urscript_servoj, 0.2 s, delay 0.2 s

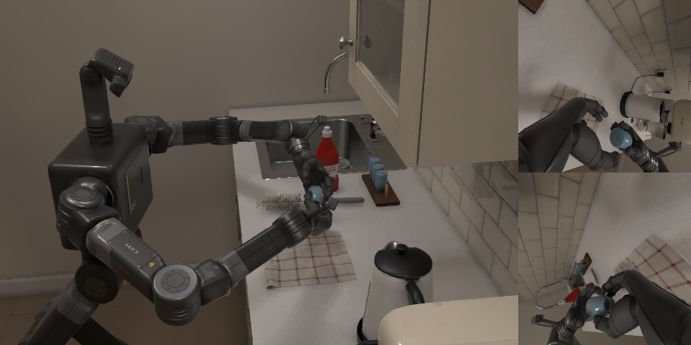R joints 74 37 -71 88 120 -40 94, 544 16 1099, -14 98 15, 56 21 -80, 31, tips 15 23 124, 24 69 125, 6 68 126, -10 43 56, -22 42 51. L joints 68 50 -58 97 105 -48 101, 544 96 1099, 0 -100 0, -64 0 77, 65, tips 15 -7 124, 24 -87 126, 6 -86 126, -10 -40 66, -21 -39 60. Torso joints 307. Base. Camera 598 -1373 1875, -12 89 -45, 99 12 -4
servoj([1.2939, 0.6492, -1.2342, 1.5346, 2.0861, -0.7020, 1.6447]) # right
rq_move(173) # right
set_thumb([0.015, 0.023, 0.124]) # right
set_index([0.024, 0.069, 0.125]) # right
set_middle([0.006, 0.068, 0.126]) # right
set_ring([-0.010, 0.043, 0.056]) # right
set_little([-0.022, 0.042, 0.051]) # right
servoj([1.1784, 0.8798, -1.0196, 1.6843, 1.8407, -0.8296, 1.7611]) # left
rq_move(83) # left
set_thumb([0.015, -0.007, 0.124]) # left
set_index([0.024, -0.087, 0.126]) # left
set_middle([0.006, -0.086, 0.126]) # left
set_ring([-0.010, -0.040, 0.066]) # left
set_little([-0.021, -0.039, 0.060]) # left
set_torso([0.307])
set_base([0.000, 0.000, 0.0000])

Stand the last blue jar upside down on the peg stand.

servoj([1.2954, 0.6456, -1.2358, 1.5317, 2.0847, -0.7017, 1.6462]) # right
rq_move(212) # right
set_thumb([0.016, 0.039, 0.120]) # right
set_index([0.023, 0.060, 0.123]) # right
set_middle([0.006, 0.060, 0.122]) # right
set_ring([-0.010, 0.043, 0.055]) # right
set_little([-0.021, 0.041, 0.051]) # right
servoj([1.2079, 0.8093, -1.0659, 1.7076, 1.7258, -0.7850, 1.8932]) # left
rq_move(149) # left
set_thumb([0.015, -0.021, 0.124]) # left
set_index([0.024, -0.074, 0.126]) # left
set_middle([0.006, -0.072, 0.126]) # left
set_base([0.000, 0.000, 0.0002])
